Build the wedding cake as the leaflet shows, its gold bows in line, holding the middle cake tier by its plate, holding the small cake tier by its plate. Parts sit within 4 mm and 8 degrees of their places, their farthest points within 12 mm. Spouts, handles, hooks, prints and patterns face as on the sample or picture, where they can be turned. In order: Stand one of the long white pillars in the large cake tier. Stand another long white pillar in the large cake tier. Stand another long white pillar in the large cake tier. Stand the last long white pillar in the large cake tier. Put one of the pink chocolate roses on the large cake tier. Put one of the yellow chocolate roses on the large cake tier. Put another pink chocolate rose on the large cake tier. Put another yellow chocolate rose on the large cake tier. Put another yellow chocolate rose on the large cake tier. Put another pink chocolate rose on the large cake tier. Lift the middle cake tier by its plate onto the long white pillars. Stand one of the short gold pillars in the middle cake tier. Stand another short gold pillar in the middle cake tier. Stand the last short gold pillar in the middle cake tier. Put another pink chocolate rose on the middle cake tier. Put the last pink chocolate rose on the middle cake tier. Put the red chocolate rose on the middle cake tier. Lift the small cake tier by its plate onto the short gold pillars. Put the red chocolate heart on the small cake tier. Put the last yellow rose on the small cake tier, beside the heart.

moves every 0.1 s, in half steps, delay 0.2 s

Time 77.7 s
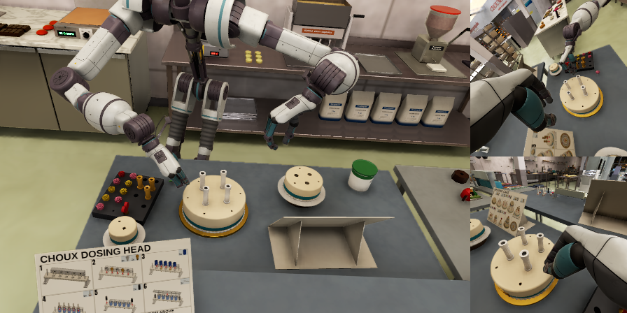C538 R470718497547585522540502408000t521551653i525567655m509554589e344672582 L549661492500600500591500541028t521466653i530418655m506418655e618633597

R504536486506500486500i501496499
R500528497t500503499i500497499m500500501
R500510500500502497500t500502499i500499499m500500503
Rt500502499m500500504
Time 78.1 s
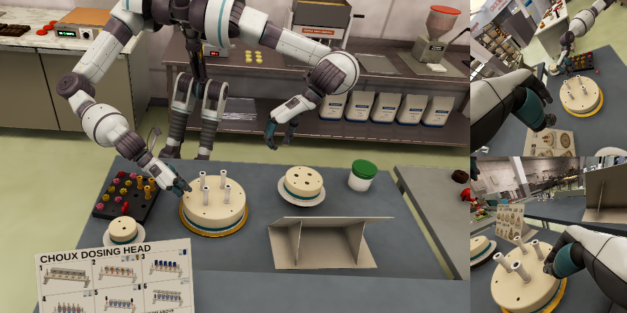C538 R472721491562573528541501409000t521550654i525566655m509555586e349677583 L549661492500600500591500541028t521466653i530418655m506418655e618633597

Rt500502499i500501500m500500504
Rm500500503
Rm500500502
hold
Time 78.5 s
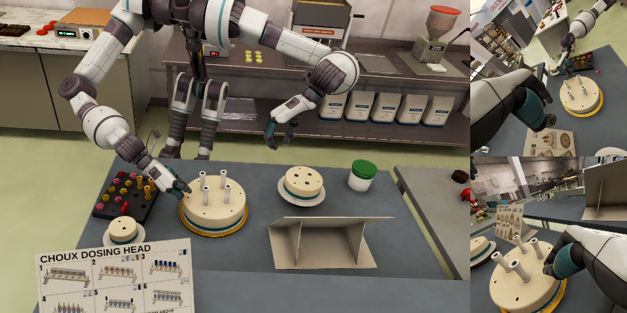C538 R472723491563572528540501408000t521547654i525564655m509554591e349678584 L549661492500600500591500541028t521466653i530418655m506418655e618633597

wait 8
R500488503497500508500t500502499i500504501e489480488
R500478508493500517500t500495500i499511502m500500501e481466482
R495472521489500526500t500485500i498521502e477460483
R492478536488500532500t500482499i497524501e475464490
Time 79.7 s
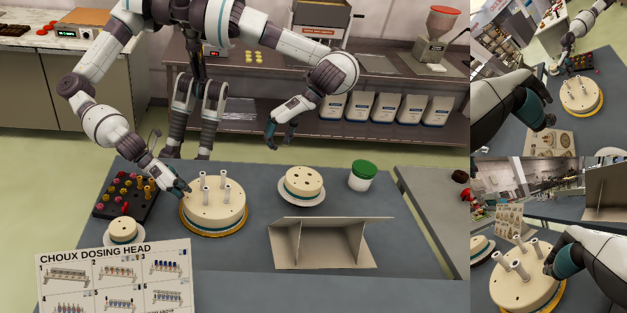C538 R472721491560575526540500408000t521547654i525564655m509554592e349677583 L549661492500600500591500541028t521466653i530418655m506418655e618633597

R491484543487502533500i497519499
R491496546485502535500i499507498
R489506548487500536500
R489506545488500535500i500499499
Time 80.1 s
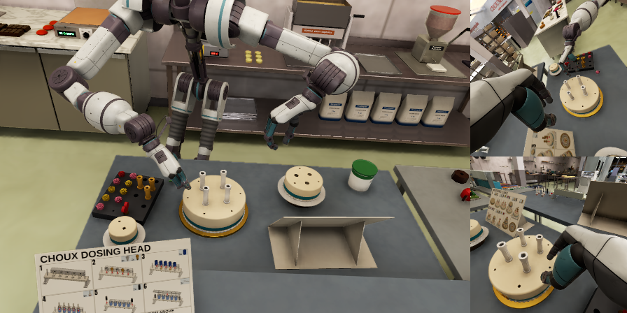C538 R469718499542589518539501408022t521530653i522589656m509554593e344670581 L549661492500600500591500541028t521466653i530418655m506418655e618633597

R489512545488500535500
R492514545487500536500
R492516545487500536500t501501501e512490484
R492518545488500535500e515492481
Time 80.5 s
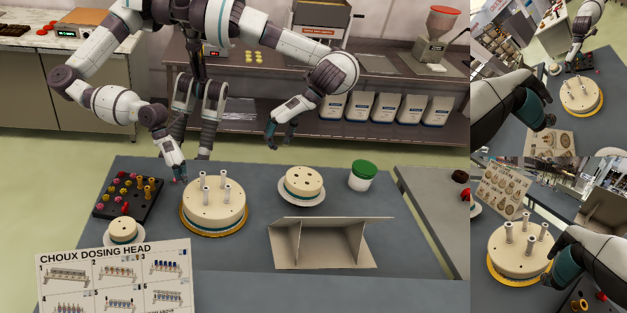C538 R466720508518598509538501407022t521528653i522588655m509554593e342668580 L549661492500600501591500541028t521466653i530418655m506418655e618633597

R491520543488500535500e521496481
R492522545487502536500e528500480
R492522542487502536500
R492526545488500538500
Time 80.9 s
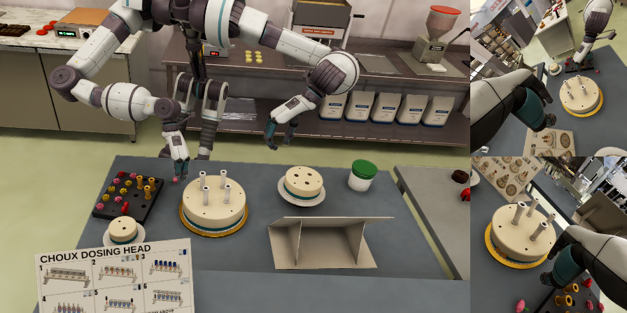C538 R463724517493600499537501407022t522529653i522588655m509554593e345667577 L549661492500600501591500541028t521466653i530418655m506418655e618633597

R494528544488500538500
R492530542487500536500
R492532539488500535500
R494536538490502536500e552510477
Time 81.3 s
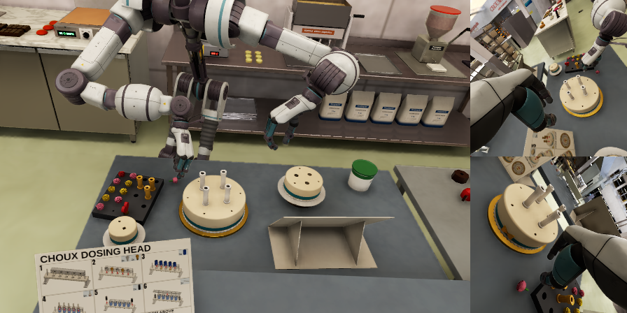C538 R460728525470595490535501407021t522529653i522588655m509554593e352668573 L549661492500600501591500541028t521466653i530418655m506418655e618633597

R495540534488502538500e559510476
R497544530487502536500e562514482
R500550524488502535500e564520488
R501554516490500531500e560522492
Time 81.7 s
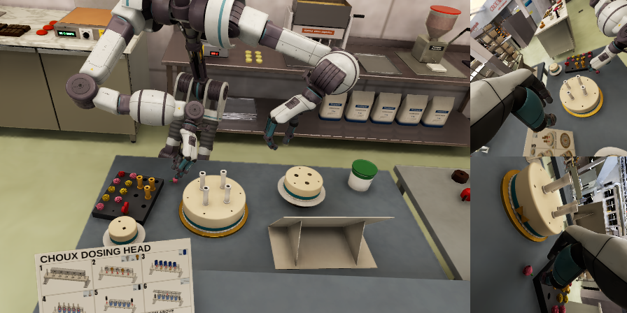C538 R457736533445581480534500406021t522529653i522588655m509554593e362671570 L549661492500600500591500541028t521466653i530418655m506418655e618633597

R500558508493500519500e541524501
R500554503e521522508
R501534501
R500512500
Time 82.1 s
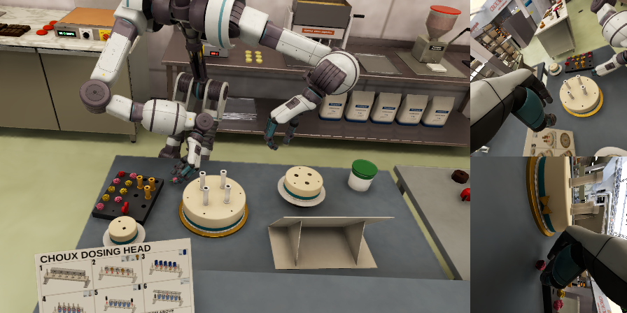C538 R456747536431568475534500406021t522529653i522588655m509554593e374675568 L549661492500600500591500541028t521466653i530418655m506418655e618633597

R500502500
hold
Rt500502500i500499500
Rt500505500i500496500
Rt500505500
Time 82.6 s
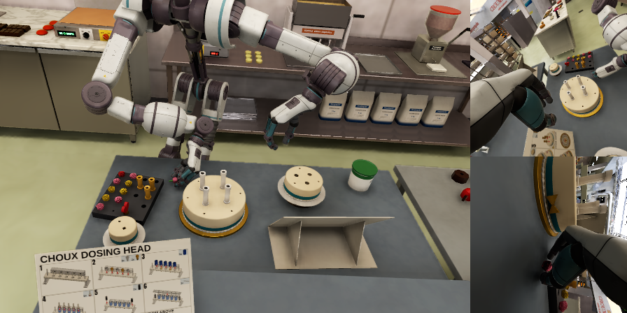C538 R456750536431569475534500406021t522529653i522588655m509554593e375677569 L549661492500600500591500541028t521466653i530418655m506418655e618633597

Rt499505500i500496500
Rt500505500i501496500
Rt500505500i501496500
Rt500505500i500496500
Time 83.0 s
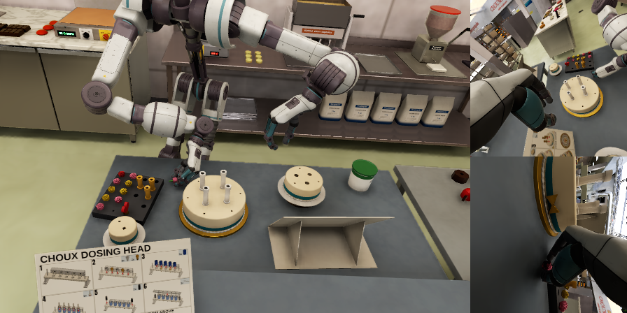C538 R456750536431569476534500406013t521535654i523584655m509554593e375677569 L549661492500600500591500541028t521466653i530418655m506418655e618633597

Rt500502500i500496500
Rt500503499i500497499
Rt501507498i501493498m500500497
R500496500t501511497i502490497m500499496
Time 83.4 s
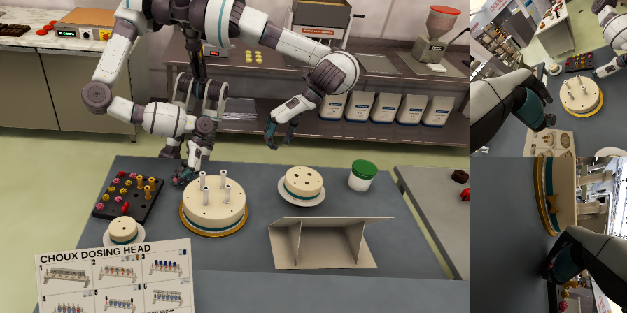C538 R456750536431569476534500406009t521538654i523581655m509554593e375677569 L549661492500600500591500541028t521466653i530418655m506418655e618633597

R500474500m500499496
R499452499501500499500t501511497i502490497m500500496
R500442494505500488500m500500496e469474493
R499446490510500475500m500500496e449474500
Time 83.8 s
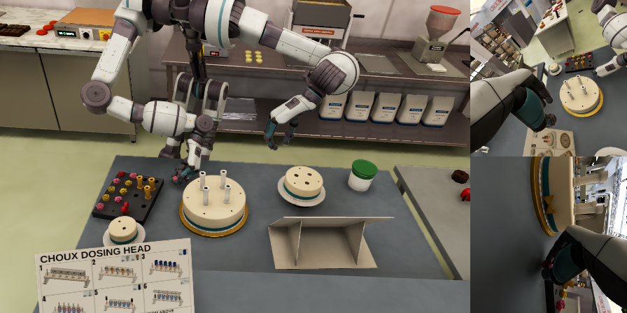C538 R456746536432569476534500406007t522539653i524580655m509554589e374676569 L549661492500600500591500541028t521466653i530418655m506418655e618633597

R501450480513498467500e440478508
R503458473515498465500m500500496e440482514
R505462466515498465500
R508466464515500465500m500500496
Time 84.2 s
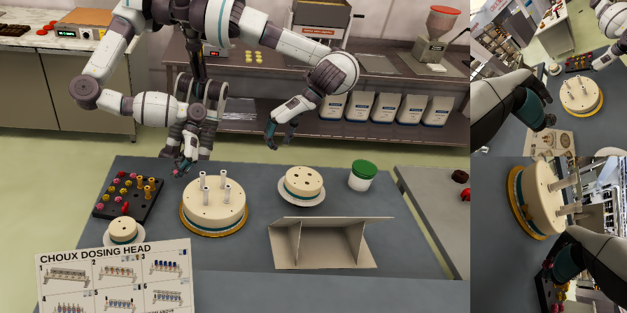C538 R457735533446582481535501406007t522540653i524580654m509554584e365671569 L549661492500600500591500541028t521466653i530418655m506418655e618633597

R509470462513500464500
R508474461513498464500m500501498
R508478458513498464500e456490520
R506478456515498463500
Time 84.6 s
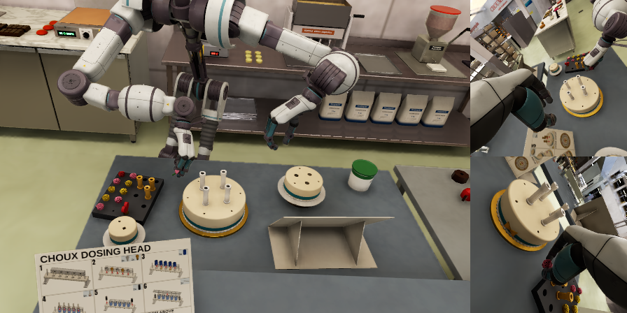C538 R460729525469594490535502406007t522540653i524580654m509554580e354669573 L549661492500600500591500541028t521466653i530418655m506418655e618633597

R508480455515498463500
R509482457513500464500
R509484457513500464500
R509486457513498464500
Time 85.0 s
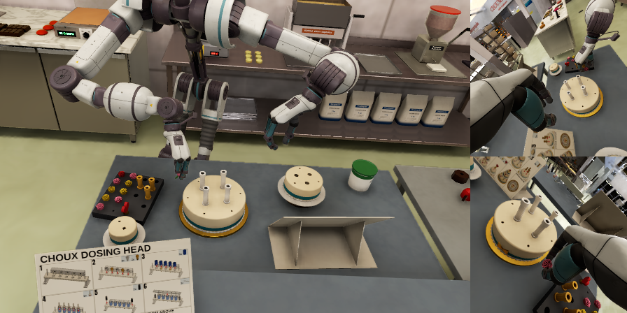C538 R463724517494600501537503407007t522540653i524580654m509555579e346667577 L549661492500600500591500541028t521466653i530418655m506418655e618633597

R508488455515498463500e482500513
R508488455515500463500e487500509
R509488454513500464500
R511492455513500464500
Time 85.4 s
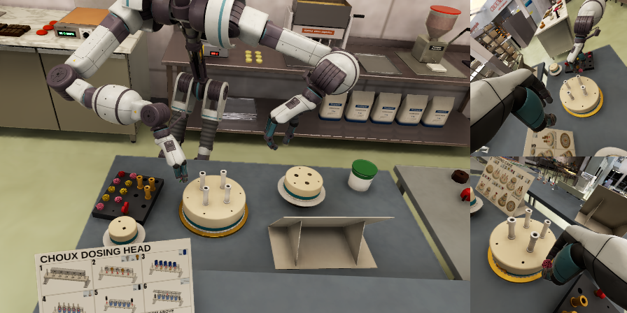C538 R466721508520597511538503408007t522540653i524580654m509555579e343667580 L549661492500600500591500541028t521466653i530418655m506418655e618633597

R509492454513500464500
R511496455515498463500
R511500455515498463500
R509508457512500465500
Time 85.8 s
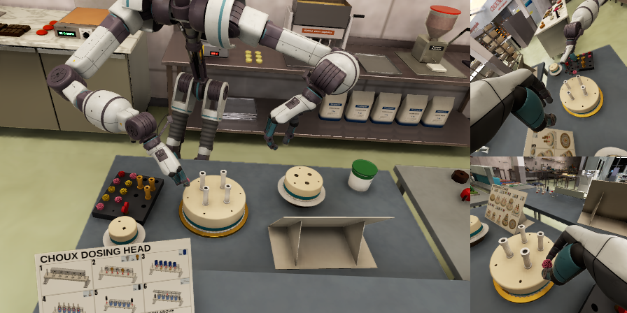C538 R469718498544587521539502408007t522540653i524580654m509555579e342668580 L549661492500600500591500541028t521466653i530418655m506418655e618633597

R506524471508502476500
R505538488505502485500
R503526497
hold
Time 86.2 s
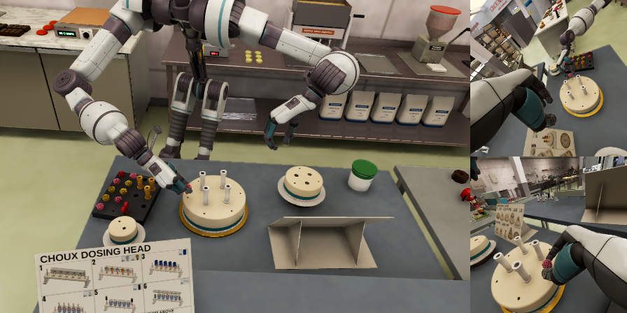C538 R472720491561574528540501408007t522540653i524580654m509555579e347673581 L549661492500600500591500541028t521466653i530418655m506418655e618633597

hold
hold
R500502500
R499504501
R497506503
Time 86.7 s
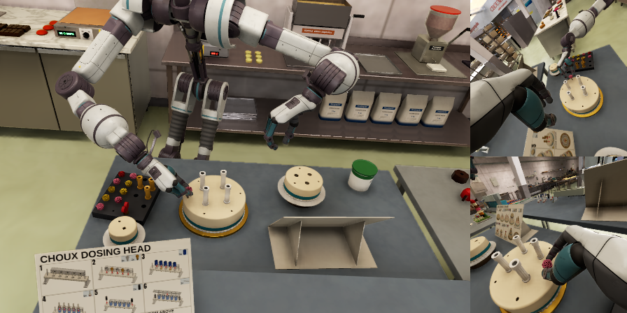C538 R472722491563573527540500408007t522540653i524580654m509555579e348676582 L549661492500600500591500541028t521466653i530418655m506418655e618633597

R497508503
R500508500
R500508500t502510497i500490498m500501499
R501506501
